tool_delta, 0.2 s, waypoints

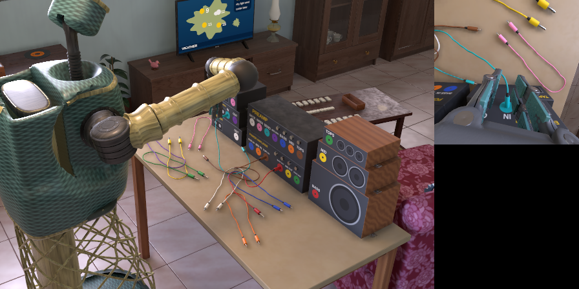R 5 1193 2260, 1 100 0, -32 0 95, 30. Base. Camera 1350, 1 52 86, 100 -1 0

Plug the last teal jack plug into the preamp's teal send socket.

R512487483501498536500 B500500500
